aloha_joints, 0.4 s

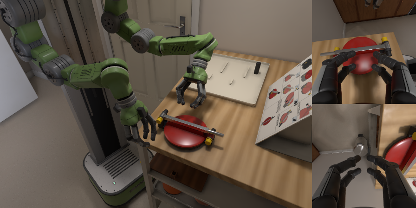R joints -15 -24 78 56 35 -110 -55, 548 -67 120, 32 8 -94, -26 97 -1, 13, tips 18 -15 147, 18 14 146, -18 15 147, -18 -15 147. L joints 20 -22 72 53 87 -124 43, 516 179 118, 22 -65 -73, -97 -23 -9, 40, tips 18 28 146, 18 -28 146, -18 -28 147, -18 28 147. Torso joints 805. Base. Camera 955 -318 671, -61 46 -64, 65 76 -7
[0.351, -0.388, 1.258, 0.924, 1.522, -2.163, 0.751, 0.32, 0.018, 0.028, 0.146, 0.018, -0.028, 0.146, -0.018, -0.028, 0.147, -0.018, 0.028, 0.147, -0.261, -0.414, 1.365, 0.974, 0.618, -1.916, -0.952, 0.10, 0.018, -0.015, 0.147, 0.018, 0.014, 0.146, -0.018, 0.015, 0.147, -0.018, -0.015, 0.147, 0.805, 0.000, 0.000, 0.000]

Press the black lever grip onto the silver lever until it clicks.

[0.356, -0.371, 1.248, 0.910, 1.524, -2.162, 0.744, 0.32, 0.018, 0.028, 0.146, 0.018, -0.028, 0.146, -0.018, -0.028, 0.147, -0.018, 0.028, 0.147, -0.267, -0.396, 1.358, 0.959, 0.612, -1.915, -0.947, 0.11, 0.018, -0.015, 0.147, 0.018, 0.015, 0.146, -0.018, 0.015, 0.147, -0.018, -0.015, 0.147, 0.805, -0.002, -0.002, 0.001]
